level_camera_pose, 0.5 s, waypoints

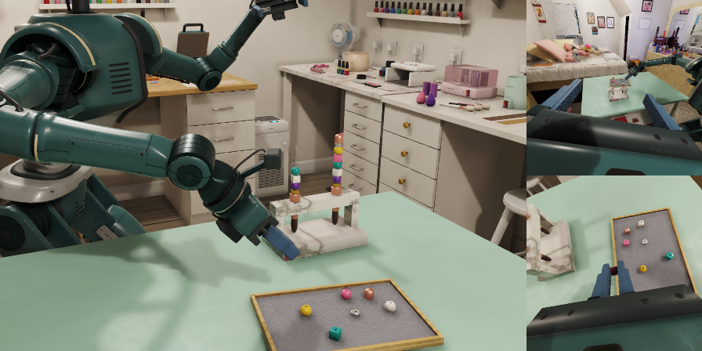R 39 378 773, 65 73 21, 30 0 -95, 13. L 50 48 1511, 16 10 -98, -97 22 -14, 110. Base. Camera 470, 0 32 95, 100 0 0
R510594443565573521530500405013 L513512628516510402403522486110 B500500500

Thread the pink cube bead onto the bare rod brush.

R510578466566573521530501405010
